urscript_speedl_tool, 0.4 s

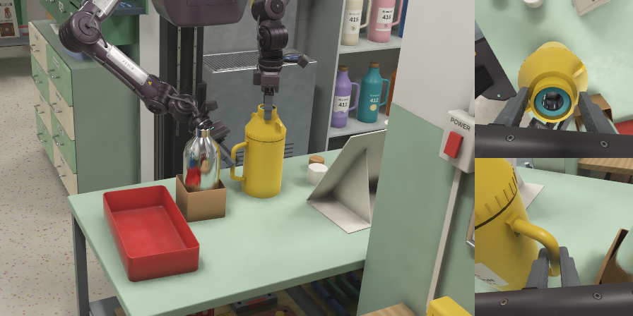R 32 812 1682, 70 54 -47, -56 1 -83, 13. L 119 674 1728, 0 100 0, -1 0 -100, 65. Base. Camera 924, 2 43 90, 100 -5 0

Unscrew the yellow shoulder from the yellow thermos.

speedl(in_tool([0.000, 0.000, 0.000, 0.00, 0.00, 0.00]), a=5) # right
rq_move(255) # right
speedl(in_tool([-0.004, -0.003, -0.001, 0.00, 0.00, 0.01]), a=5) # left
rq_move(172) # left
set_base([0.000, 0.000, 0.000])
